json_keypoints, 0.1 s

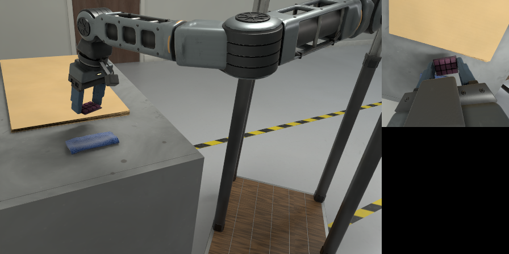R 535 -632 72, -8 -25 -96, -95 32 0, 57. Camera 1194 -195 444, -85 -19 -49, -27 96 9
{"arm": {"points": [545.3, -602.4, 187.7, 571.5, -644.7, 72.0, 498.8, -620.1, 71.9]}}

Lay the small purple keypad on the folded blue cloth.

{"arm": {"points": [574.9, -584.5, 186.9, 589.4, -628.2, 71.1, 530.4, -596.5, 71.1]}}
